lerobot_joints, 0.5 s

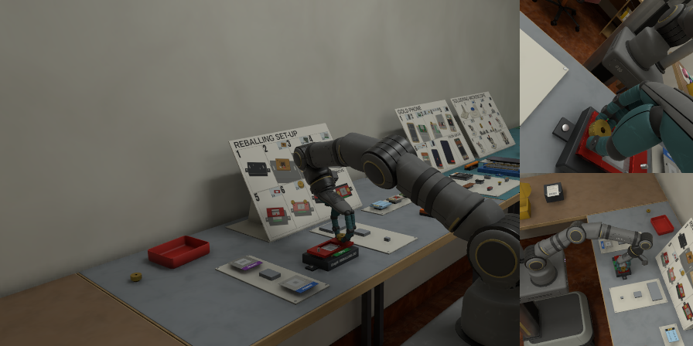R joints -3 56 -30 52 17 114 168, 480 -99 49, 0 0 -100, -99 16 0, 17, tips 13 24 105, 18 54 105, 3 54 105. Torso joints 391. Base. Camera -229 838 487, 71 -67 -23, -69 -72 -5
{"j1.pos": -2.7, "j2.pos": 55.6, "j3.pos": -29.6, "j4.pos": 52.2, "j5.pos": 16.9, "j6.pos": 113.5, "j7.pos": 167.6, "grip.pos": 21, "thumb_x.pos": 13.2, "thumb_y.pos": 24.3, "thumb_z.pos": 104.6, "index_x.pos": 18.2, "index_y.pos": 54.1, "index_z.pos": 105.4, "middle_x.pos": 3.4, "middle_y.pos": 54.0, "middle_z.pos": 105.3, "t1.pos": 390.6, "forward.pos": 0.0, "left.pos": 0.0, "turn_left.pos": 0.0}

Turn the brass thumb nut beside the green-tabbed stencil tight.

{"j1.pos": -8.8, "j2.pos": 50.8, "j3.pos": -29.4, "j4.pos": 58.7, "j5.pos": 3.7, "j6.pos": 107.2, "j7.pos": 147.9, "grip.pos": 28, "thumb_x.pos": 13.3, "thumb_y.pos": 20.7, "thumb_z.pos": 104.9, "index_x.pos": 18.2, "index_y.pos": 57.5, "index_z.pos": 105.8, "middle_x.pos": 3.2, "middle_y.pos": 56.3, "middle_z.pos": 105.6, "t1.pos": 390.7, "forward.pos": 0.1, "left.pos": 0.0, "turn_left.pos": 0.0}
